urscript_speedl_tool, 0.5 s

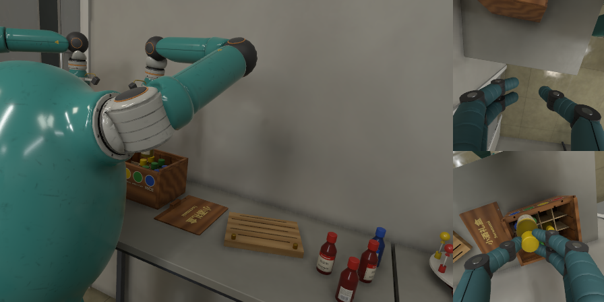R -222 254 1038, -7 100 5, -77 -9 63, 11, tips 0 -15 145, 12 13 147, -12 13 147. L -505 271 1169, 1 100 0, -31 0 -95, 28, tips 0 23 145, 12 -22 147, -12 -22 146. Base. Camera 541, 4 29 96, 99 -12 0

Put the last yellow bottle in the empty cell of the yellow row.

speedl(in_tool([-0.006, 0.129, 0.049, 0.00, 0.00, 0.00]), a=5) # right
rq_move(255) # right
set_thumb([0.000, 0.000, 0.000]) # right
set_index([0.000, 0.000, 0.000]) # right
set_middle([0.000, 0.000, 0.000]) # right
speedl(in_tool([0.000, 0.000, 0.000, 0.00, 0.00, 0.00]), a=5) # left
rq_move(198) # left
set_thumb([0.000, 0.000, 0.000]) # left
set_index([0.000, 0.000, 0.000]) # left
set_middle([0.000, 0.000, 0.000]) # left
set_base([0.000, 0.000, 0.000])
